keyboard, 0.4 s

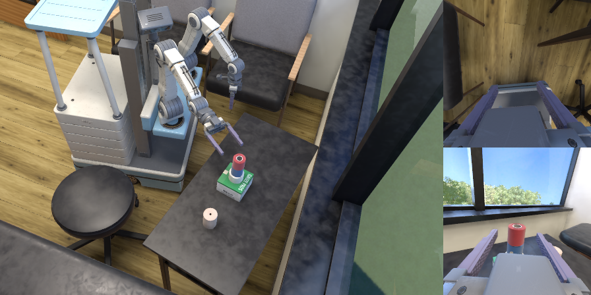R 111 1131 884, 54 5 -84, -84 0 -54, 80. L 151 1429 1436, 0 100 0, -14 0 -99, 80. Camera 2077, 5 79 61, 100 -7 0

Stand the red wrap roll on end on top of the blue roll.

R> r1
